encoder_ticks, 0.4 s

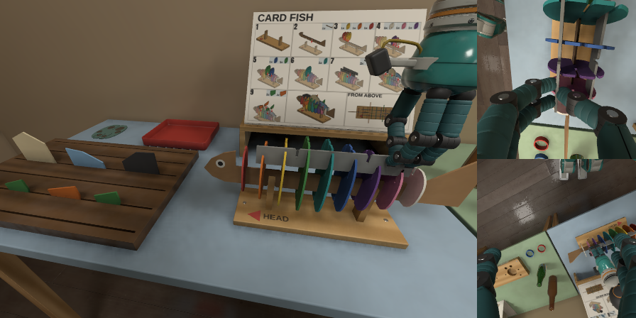R joints -18 147 61 98 -36 97 139, 316 -196 485, 0 0 -100, 0 100 0, 126, tips 0 -75 146, 12 74 147, -12 74 147. L joints 93 20 -77 60 -85 87 80, 506 -26 142, -9 -2 -100, 92 38 -9, 0, tips 0 8 145, 12 -7 146, -12 -7 146. Torso joints 487. Base. Head 32 32. Camera 185 47 284, 72 44 -53, 52 -85 0
1848,3715,2740,3158,1633,3152,3625,126,0,-75,146,12,74,147,-12,74,147,3112,2274,1177,2728,1076,3042,2962,0,0,8,145,12,-7,146,-12,-7,146,487,0,0,2048,2408,2413

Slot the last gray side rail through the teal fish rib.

1848,3715,2740,3158,1633,3152,3625,126,0,-75,146,12,74,147,-12,74,147,3095,2292,1168,2782,1050,3004,2995,0,0,-5,138,12,4,142,-12,2,142,487,0,0,2048,2407,2412
